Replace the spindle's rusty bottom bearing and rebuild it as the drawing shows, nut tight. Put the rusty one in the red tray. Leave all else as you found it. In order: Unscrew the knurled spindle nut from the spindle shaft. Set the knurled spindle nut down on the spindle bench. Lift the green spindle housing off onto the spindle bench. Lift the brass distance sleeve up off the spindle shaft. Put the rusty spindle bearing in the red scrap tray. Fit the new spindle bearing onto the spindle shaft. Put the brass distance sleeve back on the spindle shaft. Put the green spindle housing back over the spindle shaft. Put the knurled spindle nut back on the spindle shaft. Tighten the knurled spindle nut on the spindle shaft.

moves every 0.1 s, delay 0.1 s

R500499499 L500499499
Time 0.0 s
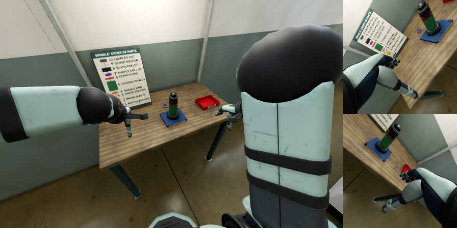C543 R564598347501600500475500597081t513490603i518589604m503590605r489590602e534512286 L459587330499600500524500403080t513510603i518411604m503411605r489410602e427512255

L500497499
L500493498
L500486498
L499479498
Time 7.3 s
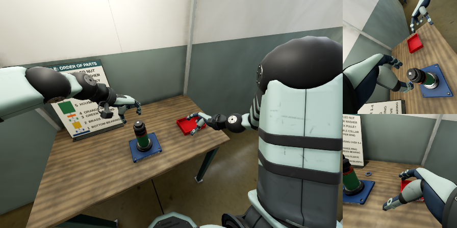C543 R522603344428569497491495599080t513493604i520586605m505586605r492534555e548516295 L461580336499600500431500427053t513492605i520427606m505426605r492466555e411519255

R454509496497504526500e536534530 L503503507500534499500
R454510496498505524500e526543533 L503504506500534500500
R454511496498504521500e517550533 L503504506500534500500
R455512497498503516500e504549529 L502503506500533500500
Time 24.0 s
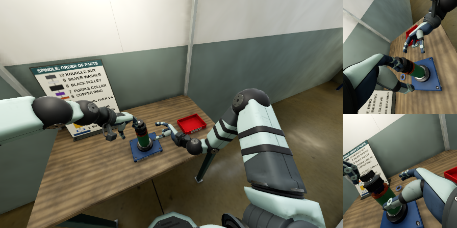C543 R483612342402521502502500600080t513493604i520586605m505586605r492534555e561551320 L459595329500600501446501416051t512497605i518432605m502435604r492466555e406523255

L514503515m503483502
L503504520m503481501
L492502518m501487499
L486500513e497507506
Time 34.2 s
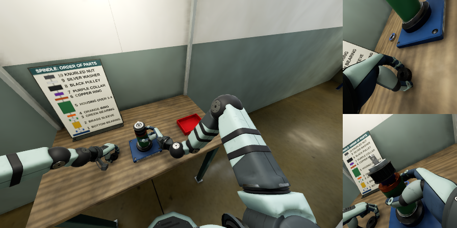C543 R465619342402521502502500600056t513503605i520572605m505572605r492534556e546557321 L425645326500600500476500403042t514491605i520436606m506436605r492464548e387551256

Rt502530496i499488499m500488497r500500497 Lt499501500m499494500r500501505
Rt503540491i498482498m499482496 Lr500501504
Rt503538491 Lm499500500r500500503
Rt503538490i499480497m499480495r500500498 Lm500501500
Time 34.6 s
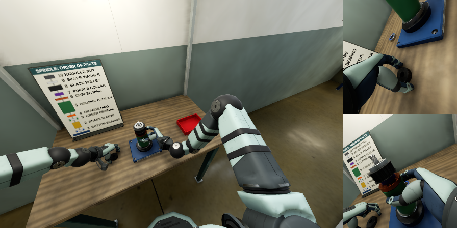C543 R465619342402521502502500600052t513507605i520571605m505571605r492534553e546557321 L425645326500600500476500403055t513495605i520428606m505426605r492466554e387551257

Rm500480495r500500498
Rr500500498
hold
Rr500500498
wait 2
R502499500r500501498 L501498500
hold
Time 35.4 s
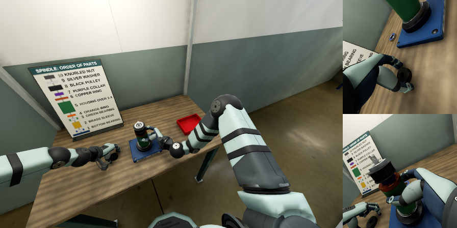C543 R465619342402521502502500600052t513507605i520571605m505571605r492534549e546557321 L425645326500600500476500403054t513494605i520428606m505427605r492466555e387551257

hold
hold
R502492499r500501499
R501485498
R501477498
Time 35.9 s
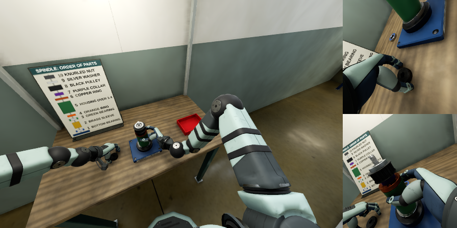C543 R465618342402521502502500600052t512507605i520571605m505571605r492535548e546556321 L425645326500600500476500403054t513494605i520428606m505427605r492466555e387551256

R502470498
R502467498
R502467498
R502463499t508538490i499481497
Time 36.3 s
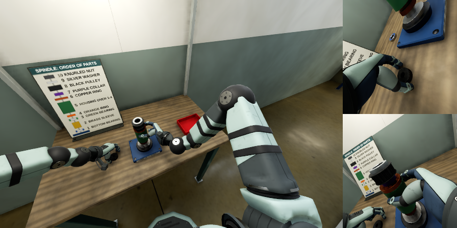C544 R465608341402521502502500600052t510507604i519570605m505571605r492536547e549545317 L425645326500600500476500403054t513494605i520428606m505427605r492466555e387551256

R501459499
R501455499
R501454498
R501454499e507465468
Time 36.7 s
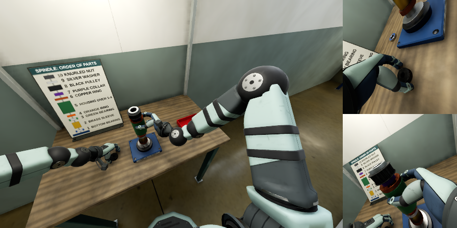C544 R465591341402521502502500600052t510507604i519570605m505571605r492536547e553529307 L425645326500600500476500403054t513494605i520428606m505427605r492466555e387551256

R503453499500499500500e509469467
R510460499
R520469501t508538490 L501498499
R534483502 L502492499
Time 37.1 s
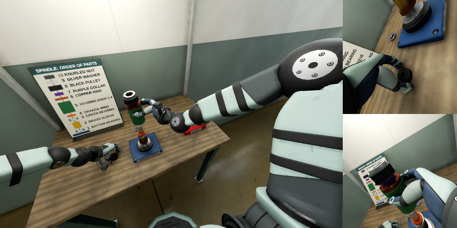C543 R466572342402521501501500600052t511507604i519570605m505571605r492536547e559516294 L425645326500600500476500403054t513494605i520428606m505427605r492466555e388551256

R546492503 L502484500t500503500i500497500m500497500
R551497503501500501500 L503475499500499497500
R551497503 L504469498501497492500
R549497502 L504474498502494485500
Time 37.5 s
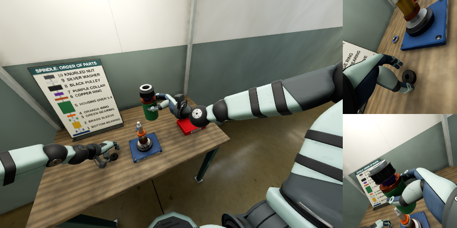C544 R484568343402521502502500600052t512507605i519570605m505571605r492536547e577517289 L425639326502600500476501403058t513496605i520426606m505425605r492466555e387548253

R547497502 L504483498503492480500
R544500502 L504490499504491476500
R542504502e523510483 L505494499504490474500
R536511502t508538490e510504491 L505495498504489473500
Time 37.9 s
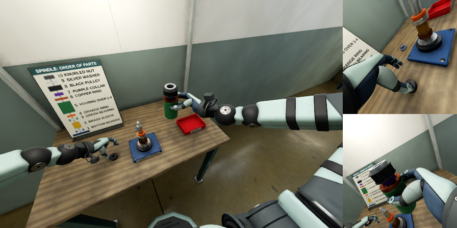C543 R505569345402521502502500600052t512507605i519570605m505571605r492536547e597525281 L427630327530595506489510401060t513497605i520425606m505424605r492466555e381552244

R530517502e505505500 L506495498504489473500
R523524501e500507510 L506495498504489473500
R517529500e494508520 L506496498504490473500
R510537500e495517528 L506496498505490473500
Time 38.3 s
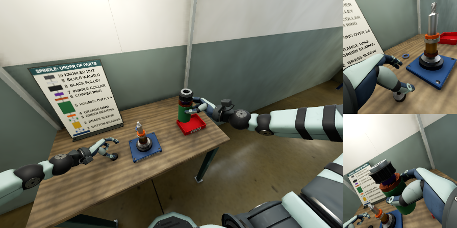C543 R519577346402521502502500600052t513506605i519570605m505570605r492536547e600527279 L431627327563575519511515402060t513497605i520425606m505424605r492466555e376563236

R505542499e502530530 L507496498505489474500
R502544498 L508496498504489474500
R501545498 L509496497504490473500
R501546498 L510496498504490474500
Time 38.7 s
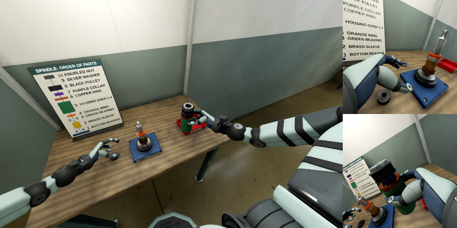C543 R522596347402521501501500600052t513506605i519570605m505570605r492536547e601539291 L435625327584543534532512406060t513497605i520425606m505424605r492466555e375572234

R501546499 L512496501504490476500
R500545499500501500500 L518497505504492481500
R500539499 L522499508503495487500
R501529498 L520499509501497492500
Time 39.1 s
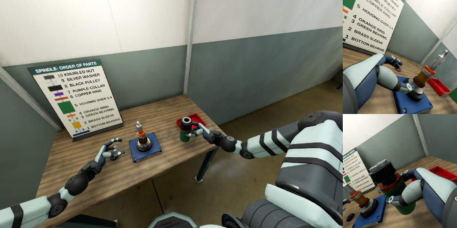C543 R522618347402521502502500600052t513506605i519570605m505570605r492536547e602558301 L441623328587510548548503412060t513497605i520425606m505424605r492466555e377581242

R500517498 L515499507
R499505498 L508499502
L502499499501500500500
Rt505539490i499481497m500481495
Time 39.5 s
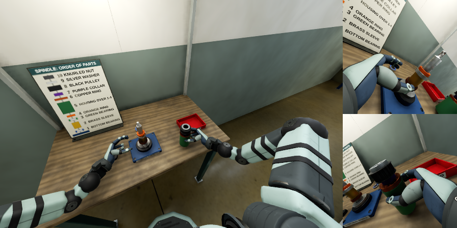C544 R522628346402521502502500600052t513506605i519570605m505570605r492536547e600567304 L448622332587504550550500413060t513497605i520425606m505424605r492466555e380585249

hold
hold
hold
R499497498
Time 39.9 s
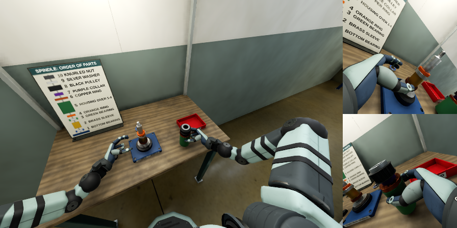C543 R522628346402521502502500600052t512506605i519570605m505571605r492536547e600567304 L448622332587503550550500413060t513497605i520425606m505424605r492466555e380585249

L499499498
R499496498
hold
hold
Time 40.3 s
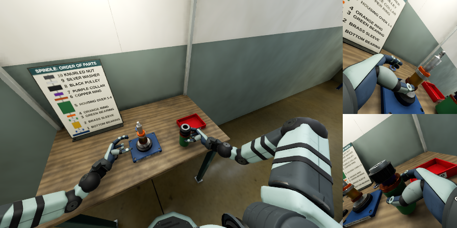C543 R521627346402521502502500600052t512506605i519570605m505571605r492536547e600567304 L447622332587503550550500413060t513497605i520425606m505424605r492466555e380585249

hold
L505500502t500499500i500502500m500503500
R500498499 L512500506t500497500i500504500m500504500
R501501499500500501500 L518500511e509507517
R501504498501500502500 L522500514t500497500e512510520
